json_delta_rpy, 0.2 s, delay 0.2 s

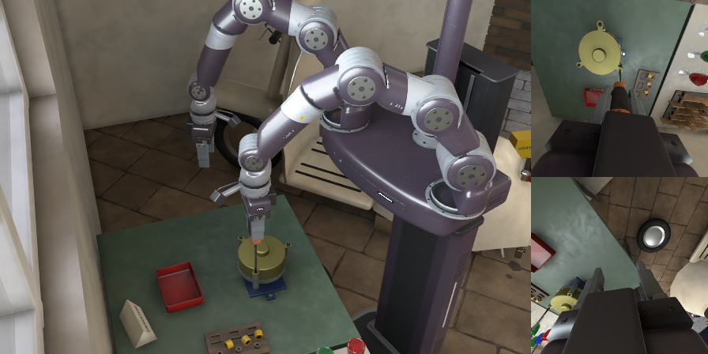R 341 -431 202, 0 0 -100, -66 -75 0, 60. L 416 -72 246, -1 -1 -100, 34 94 -1, 30. Base. Camera 979 790 1246, -44 -64 -63, -83 56 0

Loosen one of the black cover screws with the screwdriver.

{"left": {"position": {"x": 0.2, "y": -0.3, "z": 0.5}, "grip": 0.22}}
